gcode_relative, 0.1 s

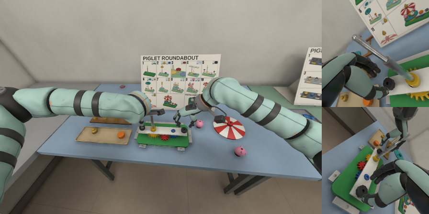R 548 -5 88, 1 0 -100, 5 100 0, 33, tips 13 16 105, 20 62 105, 6 62 105. L 533 185 87, 0 0 -100, -84 -54 0, 33, tips 13 -17 105, 20 -62 105, 5 -62 105. Base. Head 11 26. Camera 229 18 469, 73 17 -67, 18 -98 -5

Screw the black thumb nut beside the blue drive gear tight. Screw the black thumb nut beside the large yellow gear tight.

T1 G91 G1 X0.7 Y-0.4 Z-0.3 A0.1 B0.0 C2.0 S34.0
T2 G91 G1 X0.0 Y-0.6 Z0.2 A0.0 B0.0 C0.5 S32.6
